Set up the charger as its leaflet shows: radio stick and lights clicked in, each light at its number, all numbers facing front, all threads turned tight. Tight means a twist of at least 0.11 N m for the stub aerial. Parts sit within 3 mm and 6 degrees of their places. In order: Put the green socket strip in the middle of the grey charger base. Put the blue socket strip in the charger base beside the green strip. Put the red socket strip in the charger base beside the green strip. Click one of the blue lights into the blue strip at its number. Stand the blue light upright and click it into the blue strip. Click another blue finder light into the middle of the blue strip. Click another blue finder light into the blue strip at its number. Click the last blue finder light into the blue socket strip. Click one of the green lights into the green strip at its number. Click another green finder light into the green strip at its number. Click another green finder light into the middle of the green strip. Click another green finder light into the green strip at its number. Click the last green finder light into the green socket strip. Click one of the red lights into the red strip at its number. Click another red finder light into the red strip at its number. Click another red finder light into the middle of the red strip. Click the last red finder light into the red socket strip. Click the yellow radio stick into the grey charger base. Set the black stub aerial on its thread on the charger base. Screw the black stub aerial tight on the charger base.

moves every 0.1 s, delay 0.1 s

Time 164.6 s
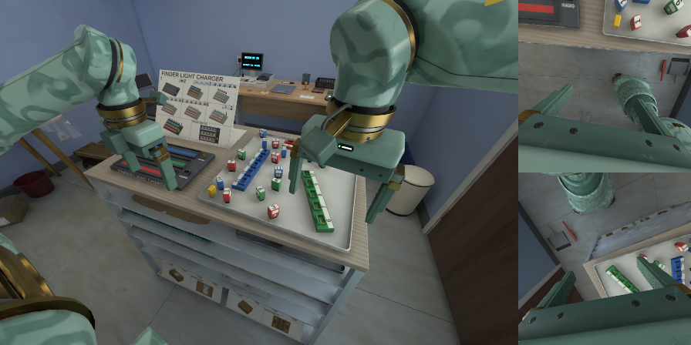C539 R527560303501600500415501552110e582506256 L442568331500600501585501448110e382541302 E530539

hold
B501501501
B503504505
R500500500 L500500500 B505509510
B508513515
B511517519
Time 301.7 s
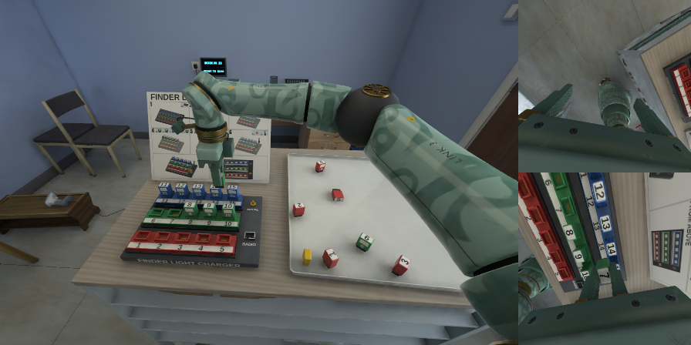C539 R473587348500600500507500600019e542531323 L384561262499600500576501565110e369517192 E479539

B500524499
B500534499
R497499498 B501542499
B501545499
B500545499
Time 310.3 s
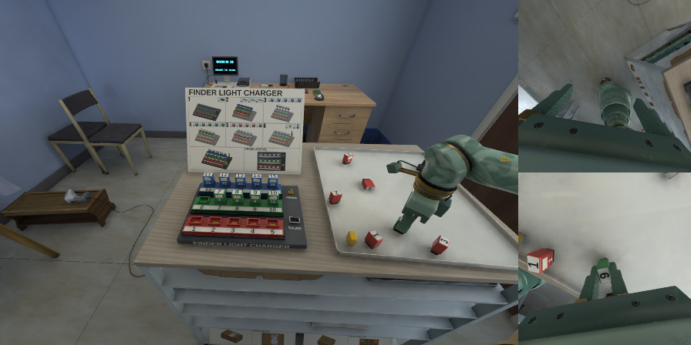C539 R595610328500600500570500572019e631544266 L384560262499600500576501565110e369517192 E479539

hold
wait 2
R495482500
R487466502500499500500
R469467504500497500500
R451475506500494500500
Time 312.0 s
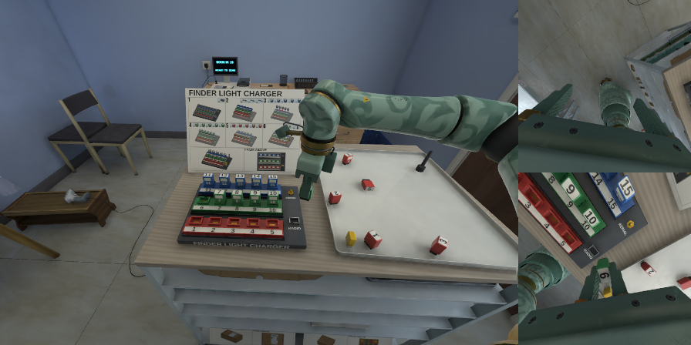C539 R526588339501600500542500591019e597534313 L384561262499600499576501565110e369517192 E479539

R440489509501490501500
R440489509501490501500
R440489509501490501500
R439489509501490501500
R440490509501491501500
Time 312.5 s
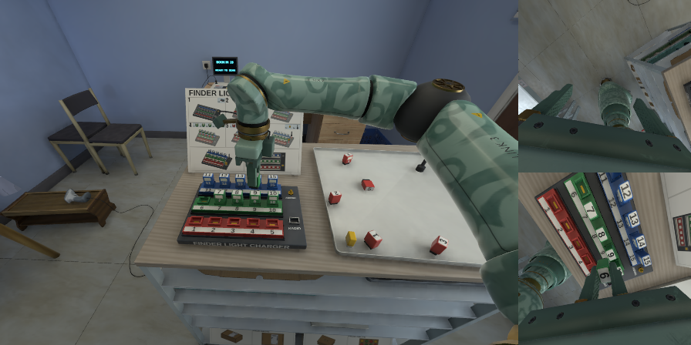C539 R493582344501600500524500597019e566529323 L384561262499600499576501565110e369517192 E479539

R441493510501492501500
R443502510501492501500
R447513509501492501500
R464522507501494501500
R482526504
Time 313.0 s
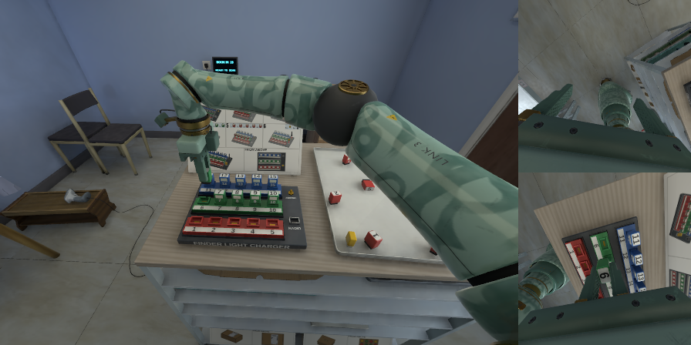C539 R463584348501600499509501600019e532529320 L384561262499600499576501565110e369517192 E479539

R494518503501499501500
hold
hold
hold
R501509500
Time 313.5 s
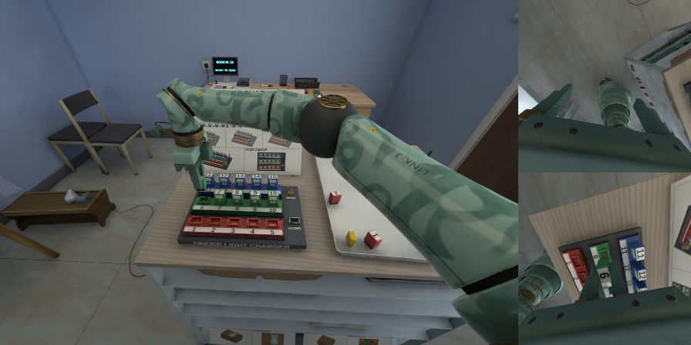C539 R460590349500600500507500600019e526534319 L384561262499600500576501565110e369517192 E479539

R501519501500499500500
R501522501
R500519500
R500514499
R501511499
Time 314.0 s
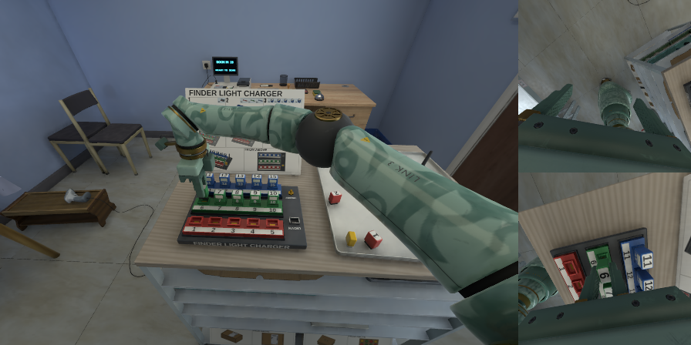C539 R460600349500600500506500600019e526538319 L384561262499600500576501565110e369517192 E479539

R501509500
R502511501
R502510501
hold
hold
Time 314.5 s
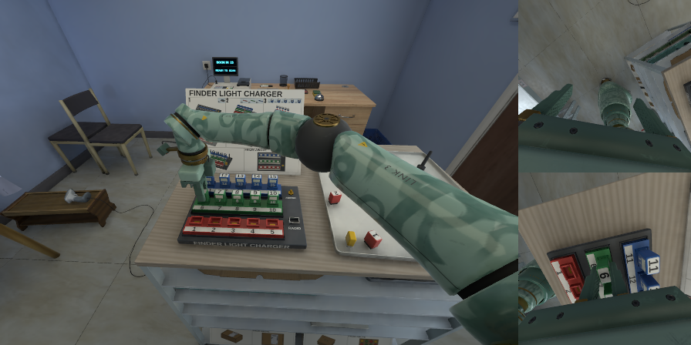C539 R459603349499600500506500600019e526541319 L384561262499600500576501565110e369517193 E479539

R502501501
R502497501
R502496501
hold
hold
hold
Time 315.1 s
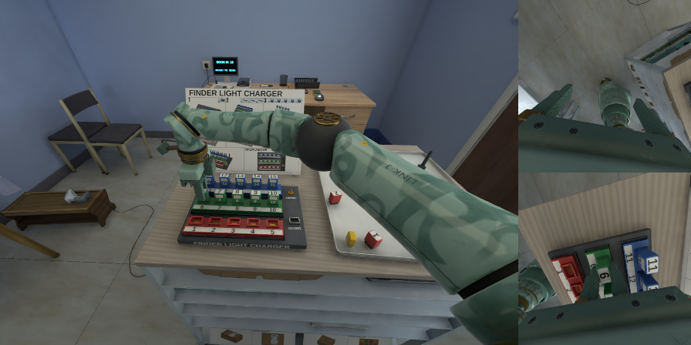C539 R460602349500600499506501600019e526540319 L384561262499600500576501565110e369517192 E479539

hold
R502500501
R502502501501500499518
hold
R501500500
hold
R500496499
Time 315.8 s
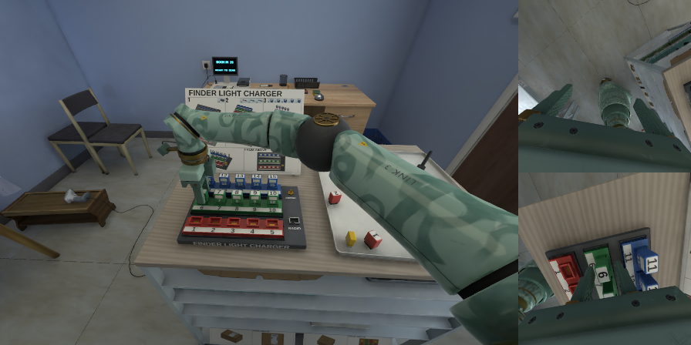C539 R460603349500600500506500600037e526541319 L384561262499600500576501565110e369517192 E479539

R500478499500501500500
R502458500500502501504
R513449500500509501500
R528453500500516500503
R546473502499521499500
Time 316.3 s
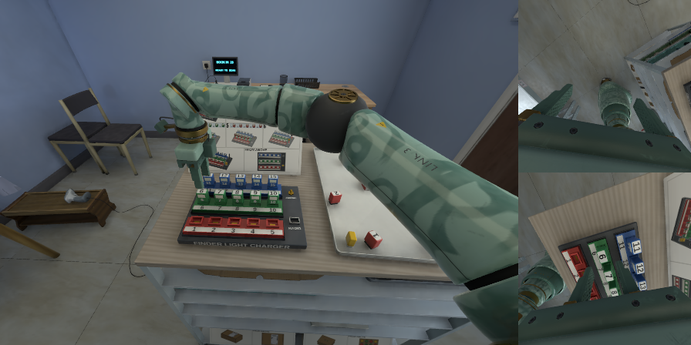C539 R464585349499600501516499599044e529532320 L384561262499600500576501565110e369517192 E479539

R559497504499523499503e558502513
R565511505499524500500
R566515504499525500503
R565515503499526500500
R565516503499527499504
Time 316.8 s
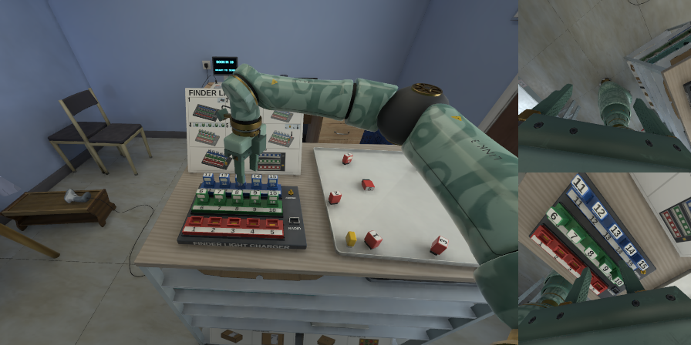C539 R495585351499600501556500583050e560531324 L384561262499600500576501565110e369517192 E479539

R566516504499527499500
R566516504499526499500
R565515504499525500500
R565515504499524500500
R565516504499523499500
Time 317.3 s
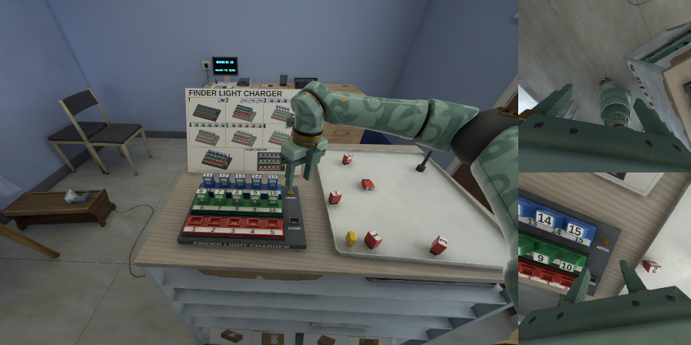C539 R530594353499600500588501547054e590538317 L384561262499600500576501565110e369517192 E479539

R562515504500521499503
R552512503500516499500
R540508502500511500500
R522505501
hold
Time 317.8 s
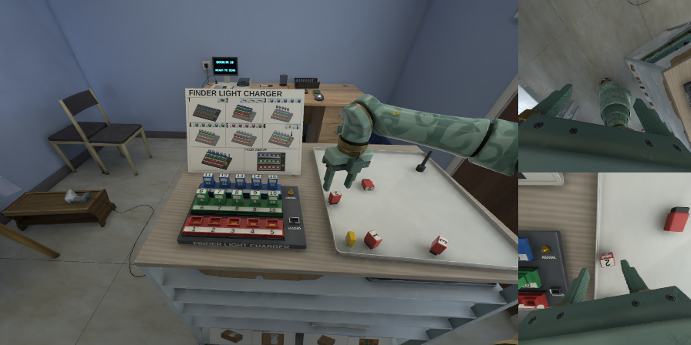C539 R558600355499600500598501518057e609541304 L384561262499600500576501565110e369517192 E479539

R500500500500500499500
hold
R500500500
R499508499
R498517499500501500500
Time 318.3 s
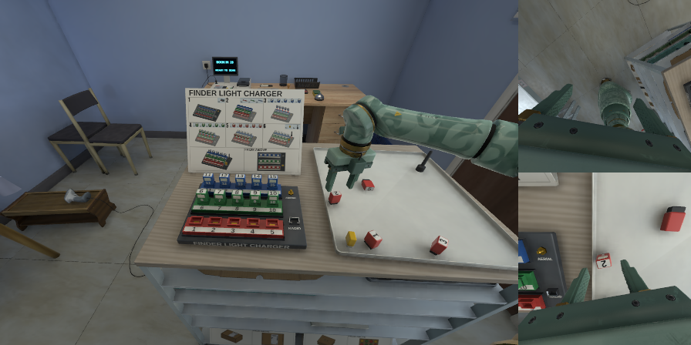C539 R558601355500600500598500518057e610542303 L384561262499600500576501565110e369517192 E479539

R499522499
R500522500
R500516500
R500508500500500500460
R500502500500500500460
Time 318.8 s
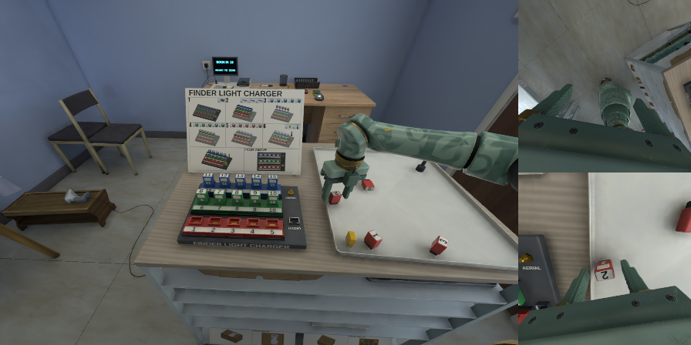C539 R558611355500600500599500517057e609545304 L384561262499600500576501565110e369517192 E479539

R500500499500500500460
R500499499500500500490
R500499500500500500490
R500499500501500500490
hold
R501500499500500500500
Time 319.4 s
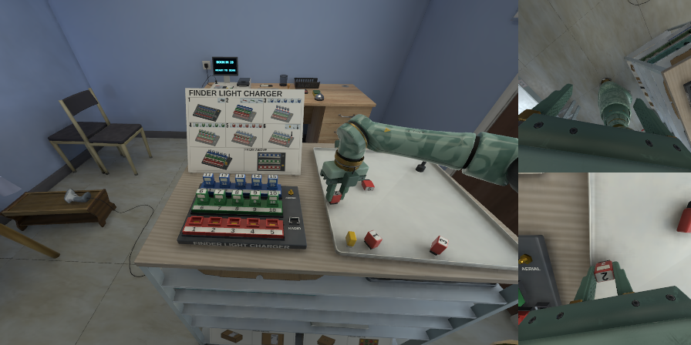C539 R558611355500600500599500517029e609545304 L384561262499600500576501565110e369517192 E479539

hold
hold
R500499500
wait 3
R500480499500498500500
R498460499500494500500
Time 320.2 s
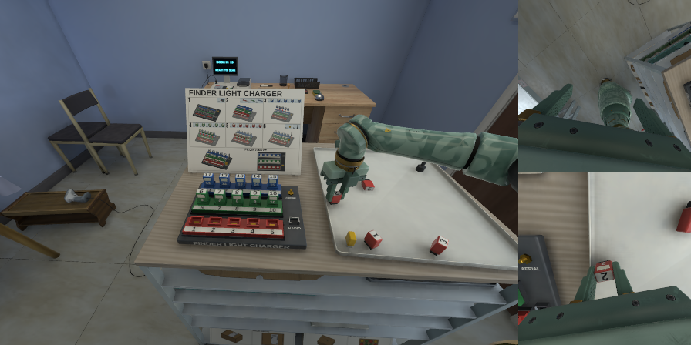C539 R558611355500600500598500517029e609545304 L384561262499600500576501565110e369517192 E479539

R487452495500480500500
R475454491500464500500
R463467488500456500500
R454480486500455500500
R452490486500455499500
